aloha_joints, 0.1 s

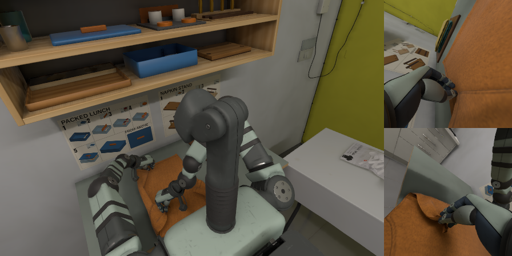R joints 131 8 49 133 22 24 -28, 364 38 54, 2 4 -100, 64 77 4, 0, tips 13 33 106, 18 45 106, 4 43 107, -11 38 103. L joints 97 4 33 46 -17 -34 -80, 662 -16 17, 27 -17 -95, -10 97 -20, 4, tips 12 -31 105, 18 -47 106, 3 -48 105, -11 -48 102. Torso joints 664. Base. Camera -167 189 800, 72 -42 -55, -53 -84 -6
[1.690, 0.065, 0.584, 0.799, -0.299, -0.591, -1.401, 0.05, 0.012, -0.031, 0.105, 0.018, -0.047, 0.106, 0.003, -0.048, 0.105, -0.011, -0.048, 0.102, 2.287, 0.136, 0.859, 2.313, 0.383, 0.423, -0.488, 0.00, 0.013, 0.033, 0.106, 0.018, 0.045, 0.106, 0.004, 0.043, 0.107, -0.011, 0.038, 0.103, 0.664, 0.000, 0.000, 0.000]

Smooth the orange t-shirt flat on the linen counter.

[1.689, 0.064, 0.584, 0.798, -0.299, -0.591, -1.401, 0.06, 0.012, -0.031, 0.105, 0.018, -0.048, 0.106, 0.003, -0.048, 0.105, -0.011, -0.048, 0.102, 2.290, 0.174, 0.828, 2.335, 0.382, 0.414, -0.495, 0.00, 0.015, 0.056, 0.099, 0.017, 0.035, 0.103, 0.004, 0.035, 0.103, -0.011, 0.039, 0.102, 0.664, 0.000, 0.000, 0.000]
